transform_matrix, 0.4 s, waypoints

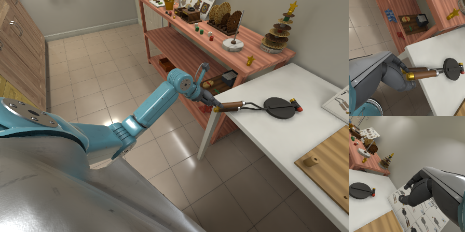R 624 -240 290, 49 11 -87, 84 19 50, 12, tips 15 28 124, 15 67 126, 6 44 74. L 573 152 67, 28 -87 -41, -49 -50 71, 19, tips 15 -23 124, 15 -71 126, 6 -43 74. Base. Head 38 52. Camera 140 46 522, 48 38 -79, 62 -79 0
right matrix: -0.225 0.844 0.487 0.624 0.974 0.195 0.112 -0.240 0.000 0.500 -0.866 0.290; gripper: 0.012; thumb: 0.015 0.028 0.124; index: 0.015 0.067 0.126; middle: 0.006 0.044 0.074
left matrix: 0.822 -0.494 0.284 0.573 -0.002 -0.501 -0.865 0.152 0.570 0.711 -0.413 0.067; gripper: 0.019; thumb: 0.015 -0.023 0.124; index: 0.015 -0.071 0.126; middle: 0.006 -0.043 0.074
base: 0.000 0.000 0.000
head: 0.663 0.915

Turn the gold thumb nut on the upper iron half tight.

right matrix: -0.225 0.844 0.487 0.624 0.974 0.195 0.112 -0.241 0.000 0.500 -0.866 0.290; thumb: 0.015 0.028 0.125; index: 0.016 0.067 0.126
left matrix: 0.820 -0.496 0.285 0.573 -0.003 -0.503 -0.864 0.152 0.572 0.708 -0.414 0.067; gripper: 0.011; thumb: 0.015 -0.028 0.124; index: 0.015 -0.065 0.126; middle: 0.006 -0.043 0.075
head: 0.664 0.915
